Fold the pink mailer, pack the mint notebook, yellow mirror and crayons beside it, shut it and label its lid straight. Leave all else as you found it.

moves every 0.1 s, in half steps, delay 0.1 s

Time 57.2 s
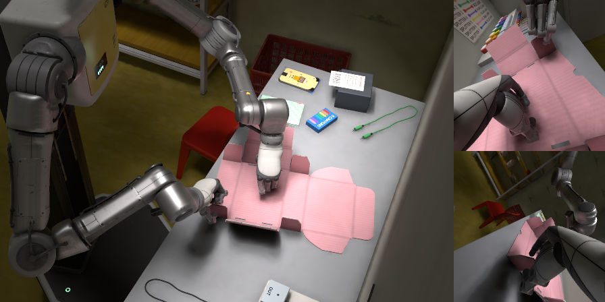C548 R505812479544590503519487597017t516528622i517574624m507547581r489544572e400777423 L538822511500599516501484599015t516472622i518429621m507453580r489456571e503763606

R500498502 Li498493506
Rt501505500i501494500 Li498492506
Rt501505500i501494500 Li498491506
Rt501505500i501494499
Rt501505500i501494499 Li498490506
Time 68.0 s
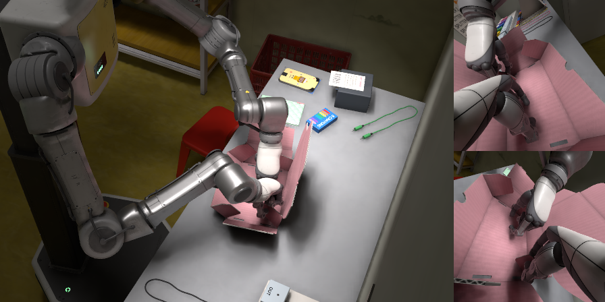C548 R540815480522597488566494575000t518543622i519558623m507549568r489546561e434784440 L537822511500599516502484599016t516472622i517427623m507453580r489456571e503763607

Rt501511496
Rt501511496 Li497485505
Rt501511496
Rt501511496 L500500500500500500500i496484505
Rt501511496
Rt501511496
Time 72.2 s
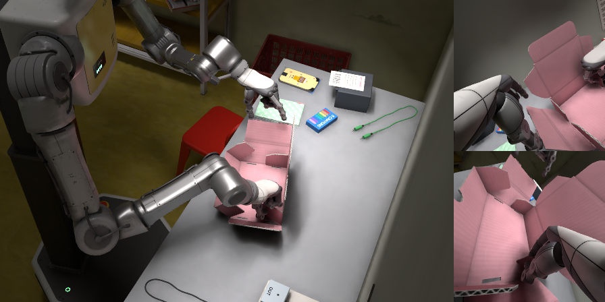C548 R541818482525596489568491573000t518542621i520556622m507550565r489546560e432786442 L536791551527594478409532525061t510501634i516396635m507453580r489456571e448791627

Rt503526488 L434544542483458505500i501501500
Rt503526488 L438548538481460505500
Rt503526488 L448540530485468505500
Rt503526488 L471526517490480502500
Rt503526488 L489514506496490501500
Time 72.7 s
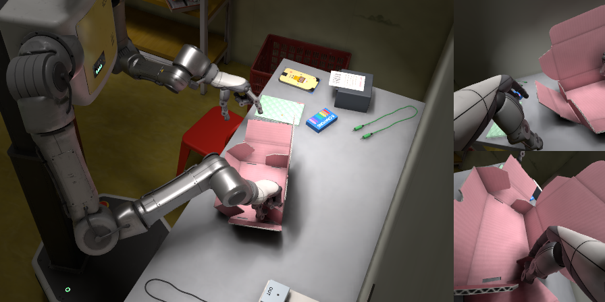C548 R541818481525596489568491573000t518542621i520556622m507550565r489546560e432786442 L522800560531591472405530492060t510501634i517397635m507453580r489456571e417795620

Rt503526488
Rt503526488 L502504498
Rt503526488 L502504498500500502500
Rt503526488
Rt503526488 L501506492498500498500
Rt503526488 L496512476493500495500e480500491
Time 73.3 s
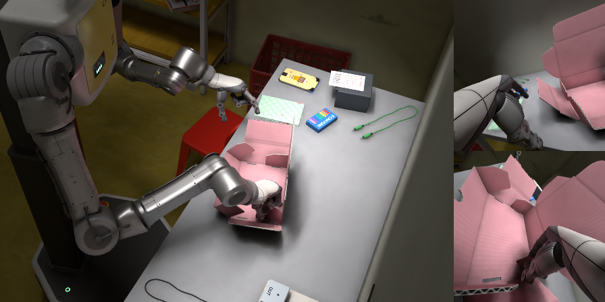C548 R541818482525596489568491573000t518542621i520556622m507550565r489546560e432786442 L521801560532591472405530490060t510501634i517397635m507453580r489456571e415795619

Rt503526488 L492518465489500494500e474498490
Rt503526488 L489520459486500492500e478498500
Rt503526488 L489520463488500488500e476496502
Rt503526488 L495516472493498483500e469496495
Rt503526488 L497512474494498479500e470494493
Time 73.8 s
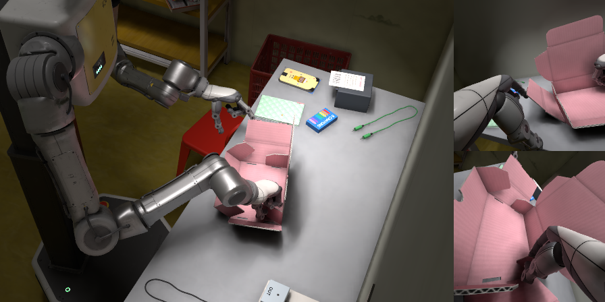C548 R541818482525596489567491573000t518542621i520556622m507550565r489546560e432786442 L518805551541584464409538486060t510501634i517397635m507453580r489456571e408794617

Rt503526488 L498512476494498479500e473494497
Rt503526488 L497512474494498479500e483498497
Rt503526488 L496508468497496482500i499500500e495500495
Rt503526488 L497506462500496486500e507502495
Rt503526488 L499504462501498486500e518504499
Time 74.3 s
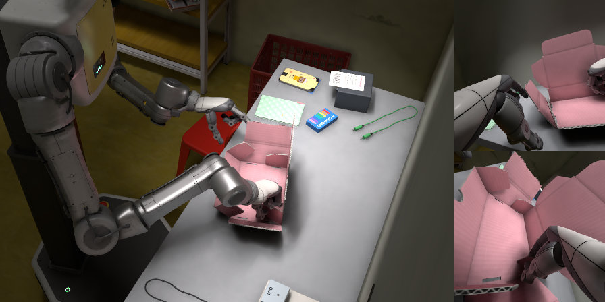C548 R541818482525596489567491573000t518542621i520556622m507550565r489546560e432786442 L517806543556575463417553482061t510501634i516396635m507453580r489456571e405794616

Rt503526488 L499506460502498487500i500500501e526506499
Rt503526488 L497504452501498492500e533508494
Rt503526488 L504500455499498496500i501501501e543508492
Rt503526488 L519496472500498502500e555508498
Rt503526488 L532494486501498506500i501502500e562506507
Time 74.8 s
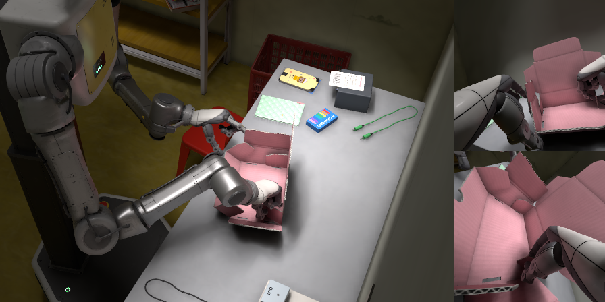C548 R541818481525596489567491573000t518542621i520556622m507550565r489546560e432786442 L517806534562571466421558480061t510501634i515396636m507453580r489456571e415796615

Rt503526488 L537492491501500506500e558504504
Rt503526488 L537490491503500508500t500495501e543504492
Rt503526488 L535490492506498509500t500489501i501506501m500500497r500500498e540504485
Rt503526488 L535490490506498509500t500486501i501509502r500500497e553502491
Rt503526488 L535492490508498509500t500490501i501506502m500500496r500500497e557500492
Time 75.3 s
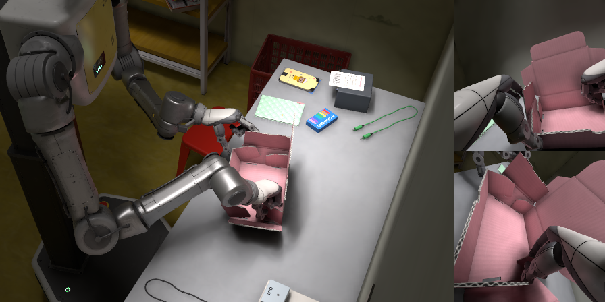C548 R541818481525596489568491573000t518542621i520556622m507550565r489546560e432786442 L525803532557576468418554480054t511498634i516402637m507453578r489456569e428797613

Rt503526488 L532492488512498510500t500493500i501502500m500500497r500500497e554500486
Rt503526488 L521494482520498509500t500497500i501498499m500500497r500500497e558498482
Rt503526488 L510498476524500510500t500496500m500500497r500500497e564496483
Rt503526488 L506500475526500510500t500497500i500496499m500500497r500499498e568494482
Rt503526488 L506500479522500508500t500498500m500499499e556494484
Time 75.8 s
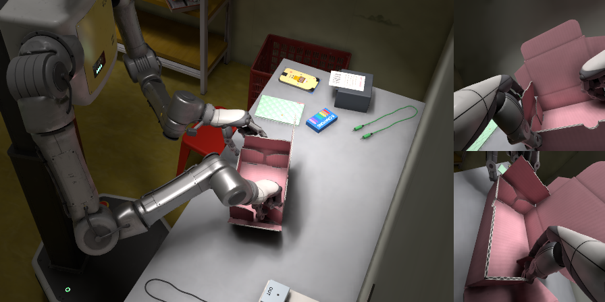C548 R541818482525596489568491573000t518542621i520556622m507550565r489546560e432786442 L529802529551584482414550488054t511498634i516402636m507453573r489456565e444796610

Rt503526488 L508500486513500506500i501497500m500500501r500499501e532496486
Rt503526488 L507500493507500503500t500498500i501497500m500500503r500500502e513498492
Rt503526488 L505502495t500498500m500500503r500501503
Rt503526488 Li501498500m500500503
Rt503526488 Lt500498501r500500502
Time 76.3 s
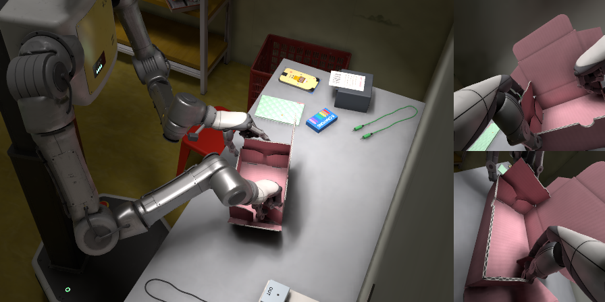C548 R541818482525596489568491573000t518542621i520556622m507550565r489546560e432786442 L529802528549586488413549491059t510501633i515398636m507453576r489456567e448795608

Rt503526488 Lm500500502
Rt503526488 L505504491502500502500r500500502
Rt503526488 L507508481509500505500t500495500i501501500
Rt503526488 L507512472516502507500t500491501i501505501m500500499r500500499
Rt503526488 L508512466516502509500t501490501i502507501m500500497r500500497
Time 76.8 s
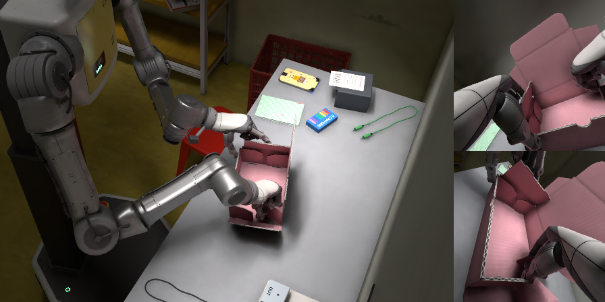C548 R541818482525596489568491573000t518542621i520556622m507550565r489546560e432786442 L529803525547588493412547494060t510501634i514398636m507453577r489456569e449795604

Rt503526488 L509514468516502511500t500492501i502504501
Rt503526488 L509514472513502516500t500495500i502500500m500500497r500499497
Rt503526488 L510518478512504520500t500497500r500499499
Rt503526488 L511518480512504520500i502498500m500500501
Rt503526488 L511520484510504523500t500498500r500501502e528492477
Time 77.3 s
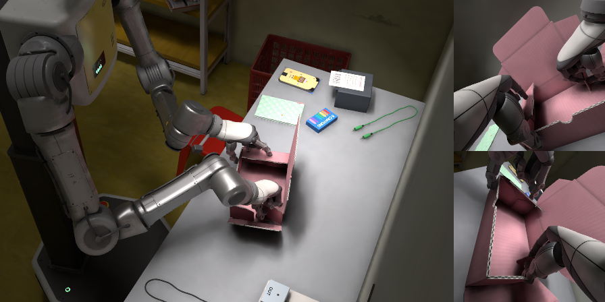C548 R541818481525596489568491573000t518542621i520556622m507550565r489546560e432786442 L530806520535594503406535500059t510500633i514398635m507453574r489455566e454794594

Rt503526488 L513522492505508530500i502500500m500500502e544488494
Rt503526488 L514520498502508534500i502500501m500500502r500501502e544486498
Rt503526488 L515518505500502536500t500497501m500500502r500500502e532488488
Rt503526488 L514518510502498534500m500500502
Rt503526488 L513514514501498528500i501501500
